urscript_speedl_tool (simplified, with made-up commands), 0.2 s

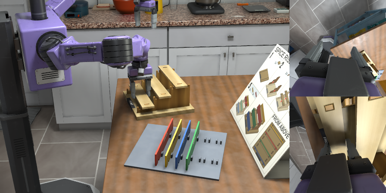R -32 636 1423, 0 100 0, 97 0 25, 54. L -5 447 1862, 0 100 0, 78 0 -63, 94. Base. Camera 689, -1 41 91, 100 2 0

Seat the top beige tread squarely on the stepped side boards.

right: speedl(in_tool([0.000, 0.001, -0.032, 0.00, 0.00, 0.00]), a=5)
right: rq_move(84)
left: speedl(in_tool([0.000, 0.000, 0.000, 0.00, 0.00, 0.00]), a=5)
left: rq_move(0)
set_base([0.000, 0.000, 0.00])
